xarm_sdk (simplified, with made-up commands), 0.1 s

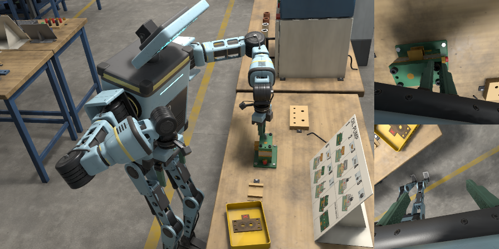R 339 -360 321, 0 0 -100, 0 -100 0, 110. L 422 196 113, -1 0 -100, 0 100 0, 12. Base. Camera 956 -1090 1196, -48 65 -59, 85 52 -11
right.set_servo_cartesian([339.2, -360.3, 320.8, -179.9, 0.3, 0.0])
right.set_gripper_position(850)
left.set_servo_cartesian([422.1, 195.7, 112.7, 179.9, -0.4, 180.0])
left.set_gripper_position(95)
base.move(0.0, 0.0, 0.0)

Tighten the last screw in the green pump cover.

right.set_servo_cartesian([339.9, -359.8, 320.6, -179.9, 0.3, 0.0])
left.set_servo_cartesian([424.7, 197.1, 112.7, 179.9, 0.0, 152.0])
left.set_gripper_position(0)
base.move(0.0, -0.1, 0.0)
